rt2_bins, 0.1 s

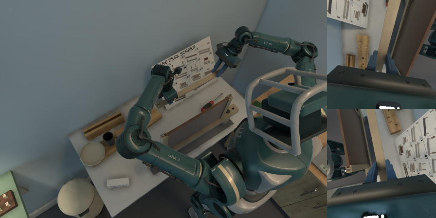R 444 -141 356, 1 50 -87, 100 -2 1, 23. L 449 138 355, 0 -17 -99, -100 2 -1, 23. Base. Camera -7 474 1220, 42 -29 -86, -56 -83 0

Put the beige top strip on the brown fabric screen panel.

0 128 128 128 128 128 128 254 128 128 128 128 128 128 251 122 131 128
